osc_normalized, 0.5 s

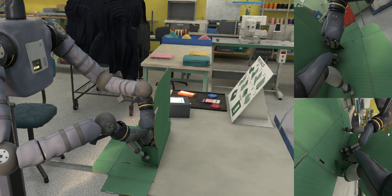R 572 -109 32, 62 -11 -77, 19 98 1, 0, tips 13 44 122, 16 56 126, 4 54 124, -12 52 120, -27 52 109. L 540 20 15, 1 -1 -100, -39 92 -2, 96, tips 15 13 123, 21 -105 124, 3 -108 125, -13 -107 122, -28 -104 102. Base. Camera 712 -1015 591, -15 93 -34, 99 17 2

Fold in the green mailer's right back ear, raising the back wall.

[-0.064, -0.004, 0.002, 0.000, 0.000, 0.000, 1.00, 0.000, 0.000, 0.000, 0.000, 0.000, 0.000, 0.000, 0.000, 0.000, 0.000, 0.000, 0.000, 0.000, 0.000, 0.000, 0.000, 0.000, 0.000, 0.000, 0.000, 0.000, -0.85, 0.002, -0.006, -0.005, 0.000, 0.000, 0.000, 0.004, 0.006, 0.000, 0.000, 0.000, 0.000, 0.000, 0.000, 0.000, 0.002, 0.000, 0.001]
